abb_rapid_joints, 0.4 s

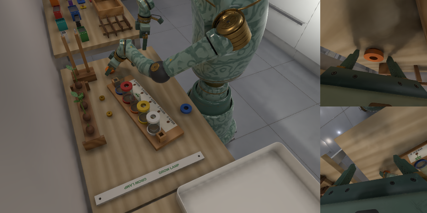R joints 104 41 -105 129 104 -92 112, 402 -143 141, 14 2 -99, -8 100 1, 110. L joints 66 2 -78 69 50 -70 64, 595 -78 22, 51 -26 -82, 46 89 1, 80. Torso joints 279. Base. Camera 422 918 821, -7 -65 -76, -99 12 -1
T_ROB_R: MoveAbsJ [104.0,41.5,-105.1,129.2,103.9,-92.2,112.3], vmax, fine, tool0;
T_ROB_R: g_MoveTo 110.0;
T_ROB_L: MoveAbsJ [66.0,2.2,-78.4,69.4,50.4,-70.4,63.9], vmax, fine, tool0;
T_ROB_L: g_MoveTo 80.0;
Set_torso [278.6];
Set_base [0.0,0.0,0.0];

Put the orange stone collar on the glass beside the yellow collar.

T_ROB_L: MoveAbsJ [65.9,1.6,-78.5,67.7,50.0,-69.0,63.0], vmax, fine, tool0;
